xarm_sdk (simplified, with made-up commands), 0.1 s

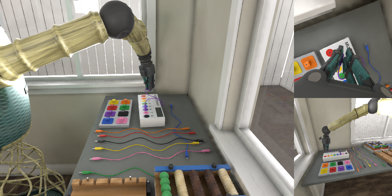R 843 118 129, 21 12 -97, 52 -85 1, 11. Camera 391 -962 574, 34 85 -41, 93 -38 -2
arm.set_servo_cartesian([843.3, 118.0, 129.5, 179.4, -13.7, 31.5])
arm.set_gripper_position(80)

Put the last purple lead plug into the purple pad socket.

arm.set_servo_cartesian([786.7, 110.7, 125.2, 179.7, -2.0, 36.0])
arm.set_gripper_position(0)
